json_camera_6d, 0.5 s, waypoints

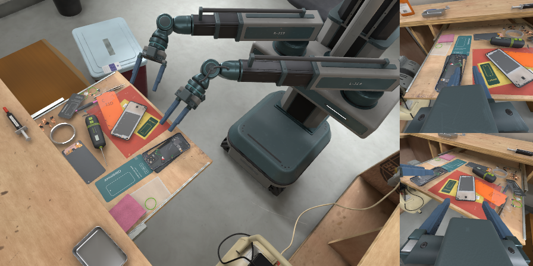R -210 -182 994, -33 94 -3, -94 -33 11, 80. L -112 -28 914, -62 79 3, -75 -60 27, 30. Camera 1567, 8 -50 -87
{"right": {"position": [-0.210, -0.182, 0.994], "rotation": [-0.094, -0.064, -0.993, -0.938, -0.328, 0.110], "gripper": 0.080}, "left": {"position": [-0.112, -0.028, 0.914], "rotation": [-0.235, -0.144, -0.961, -0.752, -0.600, 0.274], "gripper": 0.030}}

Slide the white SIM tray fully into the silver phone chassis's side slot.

{"done": true}
